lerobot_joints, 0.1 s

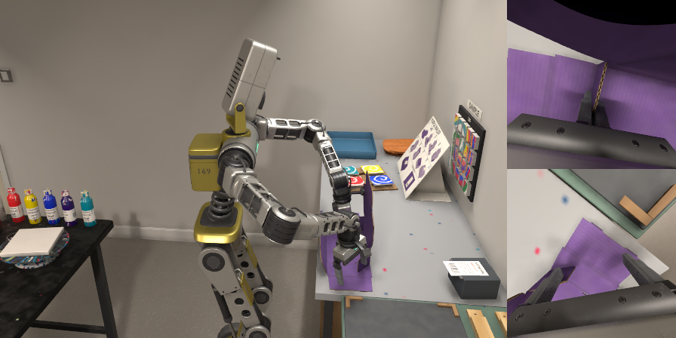R joints 77 61 -100 107 76 -61 95, 432 -262 40, 15 12 -98, -70 -68 -19, 110. L joints 82 21 -110 94 68 -65 78, 459 56 17, 22 -1 -98, -6 -100 0, 3. Torso joints 441. Base. Camera 219 -1530 961, -7 91 -40, 100 7 -3
{"right_j1.pos": 77.5, "right_j2.pos": 61.4, "right_j3.pos": -99.9, "right_j4.pos": 106.7, "right_j5.pos": 75.7, "right_j6.pos": -61.3, "right_j7.pos": 94.6, "right_grip.pos": 100, "left_j1.pos": 82.3, "left_j2.pos": 21.0, "left_j3.pos": -110.0, "left_j4.pos": 93.7, "left_j5.pos": 67.5, "left_j6.pos": -64.7, "left_j7.pos": 77.6, "left_grip.pos": 3, "t1.pos": 441.3, "forward.pos": 0.0, "left.pos": 0.0, "turn_left.pos": 0.0}

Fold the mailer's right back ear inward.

{"right_j1.pos": 77.0, "right_j2.pos": 58.8, "right_j3.pos": -101.8, "right_j4.pos": 112.9, "right_j5.pos": 62.8, "right_j6.pos": -62.0, "right_j7.pos": 98.1, "right_grip.pos": 87, "left_j1.pos": 81.1, "left_j2.pos": 20.4, "left_j3.pos": -110.7, "left_j4.pos": 92.3, "left_j5.pos": 66.6, "left_j6.pos": -63.6, "left_j7.pos": 77.4, "left_grip.pos": 5, "t1.pos": 440.5, "forward.pos": 0.0, "left.pos": 0.0, "turn_left.pos": 0.0}
